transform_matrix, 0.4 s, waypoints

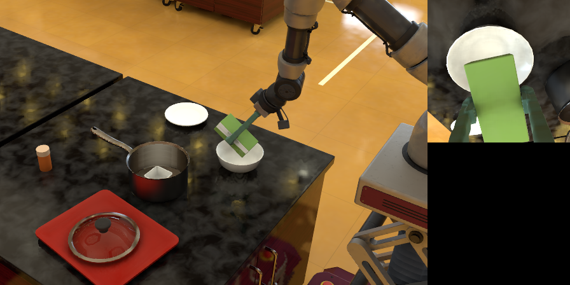R 582 16 119, 55 2 -84, -4 100 0, 64. Camera -87 1182 1023, 44 -69 -57, -83 -56 3
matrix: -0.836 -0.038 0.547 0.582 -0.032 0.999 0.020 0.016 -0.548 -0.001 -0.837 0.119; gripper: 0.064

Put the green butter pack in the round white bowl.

matrix: -0.833 -0.038 0.552 0.582 -0.033 0.999 0.019 0.016 -0.553 -0.003 -0.833 0.099; gripper: 0.059
